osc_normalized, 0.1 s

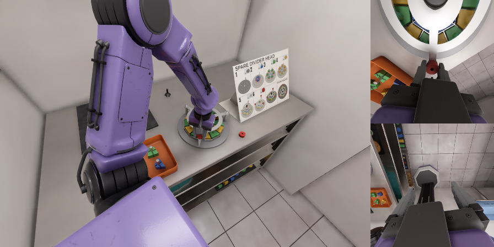R 388 -171 385, 0 0 -100, 0 -100 0, 94. L 407 349 91, 0 0 -100, 49 -87 0, 31. Base. Head 52 48. Camera 99 61 629, 41 53 -74, 79 -62 0

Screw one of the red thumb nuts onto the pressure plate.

[0.000, 0.000, 0.000, 0.000, 0.000, 0.000, -1.00, 0.000, 0.000, 0.000, 0.003, -0.003, -0.354, 1.00, 0.000, 0.000, 0.000, 0.000, 0.000]
